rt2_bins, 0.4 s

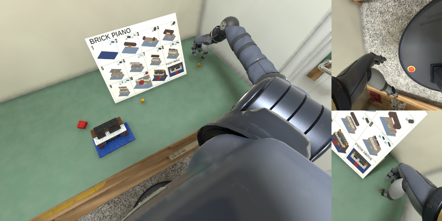R 475 -640 892, 0 1 -100, 100 -2 0, 17, tips 15 24 124, 16 69 125, 6 44 74, -10 41 66, -21 39 59. L 32 271 460, -72 -21 -66, -53 -44 72, 96, tips 15 12 123, 21 -106 124, 4 -106 125, -13 -107 122, -28 -104 102. Base. Head -43 58. Camera 100 -48 1436, 39 -36 -85, -69 -73 0

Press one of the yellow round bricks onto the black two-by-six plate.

0 128 109 104 127 128 111 209 128 128 128 128 128 128 128 128 128 128 128 128 128 128 128 128 128 128 128 128 128 0 128 128 128 128 128 128 128 128 128 128 128 128 128 128 128 128 128 128 128 128
